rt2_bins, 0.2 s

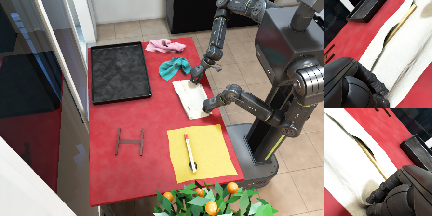R 334 -230 14, 0 0 -100, 97 26 0, 0, tips 12 30 106, 21 40 105, 6 42 107, -9 36 47, -18 35 42. L 320 -24 13, 0 -1 -100, -97 26 0, 0, tips 12 -29 105, 20 -41 105, 5 -41 106, -8 -34 49, -18 -33 45. Base. Camera 705 749 1161, -10 -58 -81, -99 16 1

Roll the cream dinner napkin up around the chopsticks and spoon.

0 128 128 130 128 128 128 255 128 128 128 128 128 128 128 128 128 128 128 128 128 128 128 129 128 130 128 128 128 255 128 128 128 128 128 128 128 128 128 128 127 127 128 127 127 128 128 128
